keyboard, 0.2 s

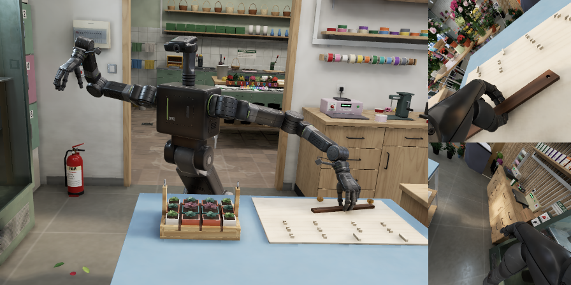R -655 247 1821, 0 100 0, -47 0 -88, 96, tips 15 -12 123, 21 106 124, 4 106 125, -13 107 122, -28 104 102. L 566 633 1476, 1 100 -2, -27 3 96, 23, tips 15 -28 124, 24 -66 125, 7 -66 125, -10 -40 66, -21 -39 59. Base. Camera 657, 1 26 97, 100 -5 0

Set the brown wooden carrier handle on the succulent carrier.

L> x16 thumb 0 -1 0 index -1 1 0 ring 0 0 -1 little 0 0 -1
